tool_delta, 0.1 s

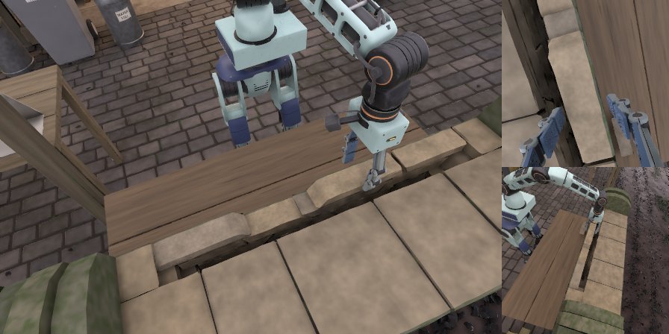R 191 570 381, 1 100 -1, -36 1 93, 72. Base. Camera 919, -8 81 58, 100 10 0

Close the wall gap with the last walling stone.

R499523474500500500500 B500500500
